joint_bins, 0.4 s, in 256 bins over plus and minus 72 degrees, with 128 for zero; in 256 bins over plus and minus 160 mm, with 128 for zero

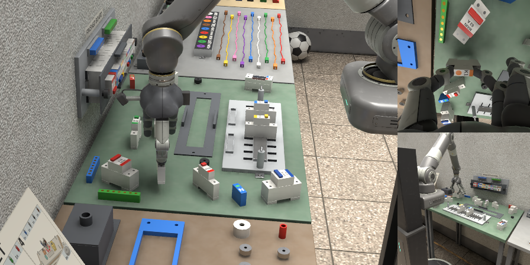R joints -12 40 10 96 -23 52 93, 605 198 101, 0 0 -100, 18 -98 0, 37, tips 0 -32 175, 30 101 174, 0 28 177, -30 107 171. Torso joints 821. Camera 417 1530 837, 7 -89 -45, -100 -9 4

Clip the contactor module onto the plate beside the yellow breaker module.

134 121 130 138 128 125 118 36 128 128 128 128 128 128 128 128 128 128 128 128 128
